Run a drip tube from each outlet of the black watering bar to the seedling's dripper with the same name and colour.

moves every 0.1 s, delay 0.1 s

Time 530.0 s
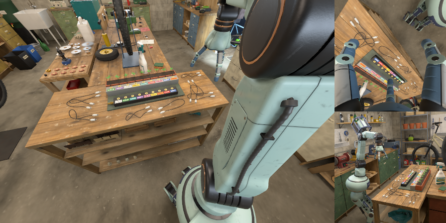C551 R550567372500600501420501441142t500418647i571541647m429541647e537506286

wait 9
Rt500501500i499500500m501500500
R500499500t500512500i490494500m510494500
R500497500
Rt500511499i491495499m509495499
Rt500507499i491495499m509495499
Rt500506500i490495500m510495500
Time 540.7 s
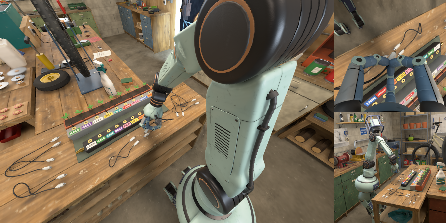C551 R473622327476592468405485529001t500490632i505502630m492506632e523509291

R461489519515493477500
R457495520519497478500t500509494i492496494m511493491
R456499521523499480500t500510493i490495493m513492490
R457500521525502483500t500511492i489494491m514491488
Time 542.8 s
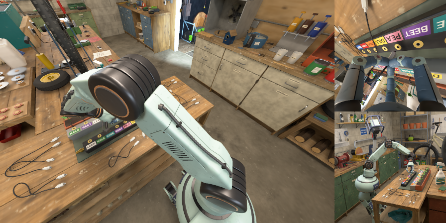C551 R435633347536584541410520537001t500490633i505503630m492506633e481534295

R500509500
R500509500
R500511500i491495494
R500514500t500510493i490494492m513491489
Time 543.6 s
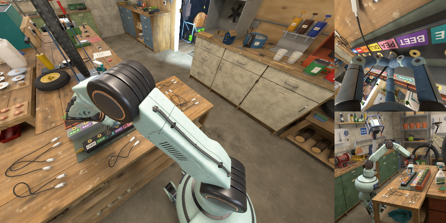C551 R434638348535583542409520537001t500489631i504502629m491506632e478537296

R500513501
R500506501
R500501501
R500497501
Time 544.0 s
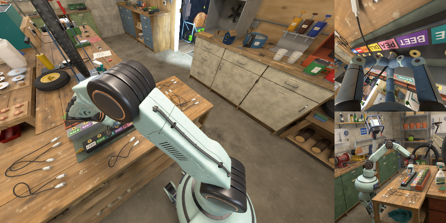C551 R434638347536584542409520537001t500489632i504502629m490506633e479537296

R500496501
Ri489493490m516490486
Rt500512491
R500498500t500513491i488493489m516489485
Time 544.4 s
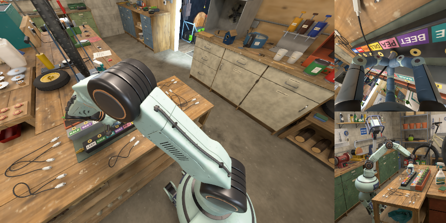C551 R435637347536584541409520537001t500490633i504503631m492506634e480536296

hold
R500499500
R500500500
R500502500
hold
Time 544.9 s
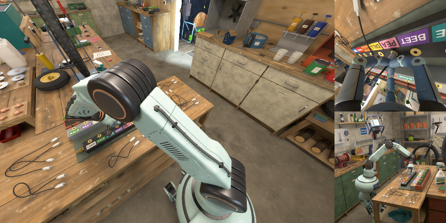C551 R435637347536584542409520537000t500491633i504503631m492506634e480536296

Rt500512492i489493491m515490487
Rt500513491i488492489m517489485
hold
Rt500511491i489493490m515490486
R500501500t500504494i497498495m508494491
Rt500494499i508504500m496501497
R500499500t500489501i514507502m491504499
R499496499t500488502m489505500
R497493497t500493500i508505502m492504501
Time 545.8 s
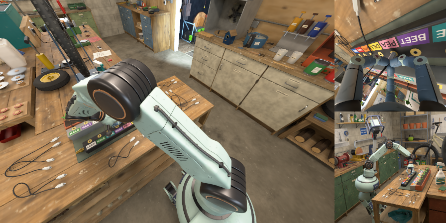C551 R435637347536584541409520537014t500483633i512507631m487508632e480536295

R494488494
R489480491m499500500
R486472489t500501500
R485466487500500501500
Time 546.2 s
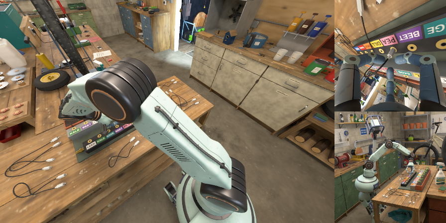C551 R431630344536584542409520537026t500479632i517510632m482511632e480534293

R490466494500500503500i499499500m501500500
R503468511497502505500t500504498i494497497m505497497
R515475528495505506500t500501499i498499499m501499499
R523486542493507506500t500505497i494496496m506496496
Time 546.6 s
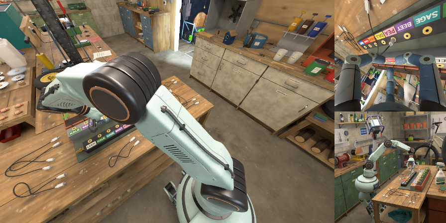C551 R428617344533586540409517538023t500480632i516509632m483510632e484530292

R527496548492508505500t500500501i500500501m500500501
R528500549493508505500t500503499i495497498m505497498
R528501548494508506500t500498502i503502503m498502503
R528500549495507507500
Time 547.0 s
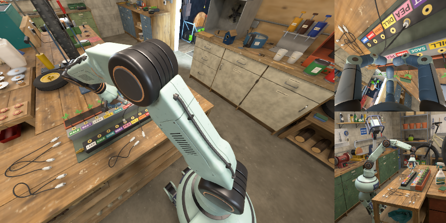C551 R439614363529592527413514546015t500483631i513507631m486508630e491529301

R528500549495506507500
R528500548496506508500
R529500548498505508500
R529500548499504508500
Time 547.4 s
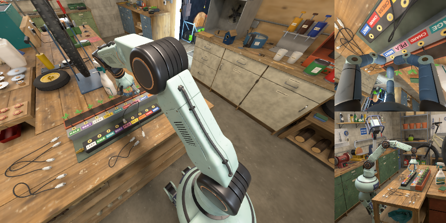C551 R451614384520596517417508555020t500482632i515509633m484509632e497532313

R528500547499504509500
R528500548500504509500
R528500548502503509500
R528501547503502509500
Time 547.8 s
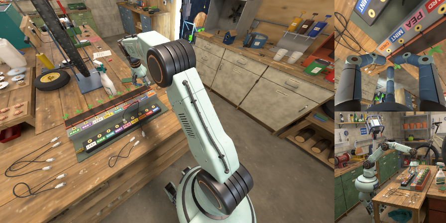C551 R465614407507599514420497560020t500482632i515509633m484509632e505538326

R528502547503501510500
R527507546503500510500
R526514543503499509500
R524522539503498509500
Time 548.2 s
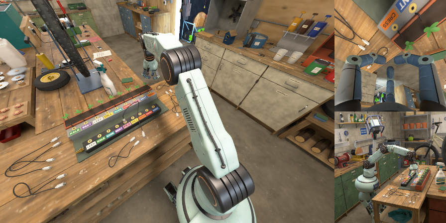C551 R475615425495598517422485561020t500482632i515509633m484509632e511544334

R520528534502497509500
R515535527501497508500
R512540520500497506500
R507541512499497504500
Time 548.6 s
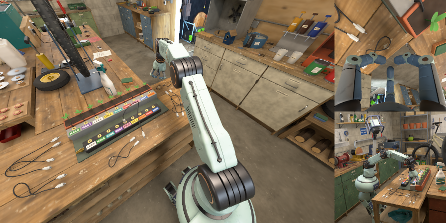C551 R484629441481596519422474557020t500482632i515509633m484509632e519561347

R503537506498498503500
R501527503
R501515501
R500506500
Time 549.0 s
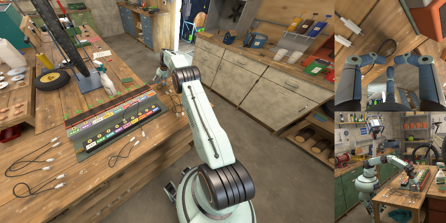C551 R486643444477596516422472556020t500482632i515509633m484509632e520569350

hold
R500500500
hold
R500497499t500498500i503501500m498501500
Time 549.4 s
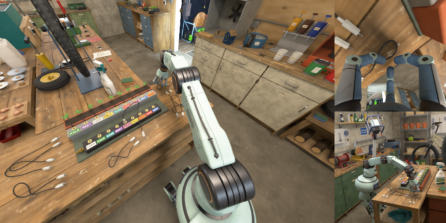C551 R486644444477596516422472556020t500482632i515509633m484509632e520569350

R501490497500501500500
R501480492500502500500i502501500
R501468484499505500500
R499461475497508500500
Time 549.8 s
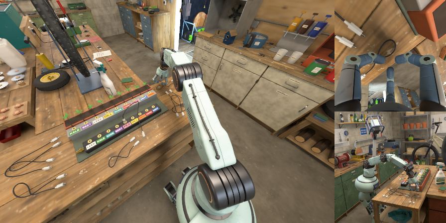C551 R486638441478596517423472558024t500480632i518510633m483510633e520564348

R496460466496511499500
R493467458494512499500
R490476452493511499500
R489486449492510498500
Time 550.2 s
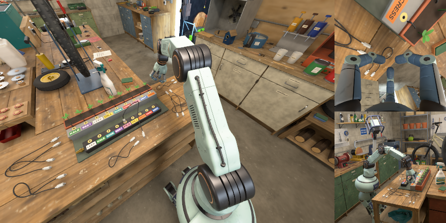C551 R484621423481597513435477573025t500480632i518510633m482510633e519539333

R488493447492509497500
R487497446492507497500
R486499447492506497500
R485500446492506497500
